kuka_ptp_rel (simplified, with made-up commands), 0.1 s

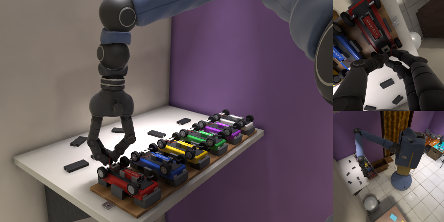R joints 6 110 -17 128 -65 11 110, 475 -578 884, 5 8 -100, 96 28 7, 0, tips 0 -10 175, 15 14 178, -15 1 175. Torso joints 589. Base. Camera 356 109 1231, -4 -95 -31, -100 3 3

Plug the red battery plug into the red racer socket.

PTP_REL {A1 0.31, A2 0.07, A3 -0.31, A4 0.35, A5 0.07, A6 -0.08, A7 0.21}
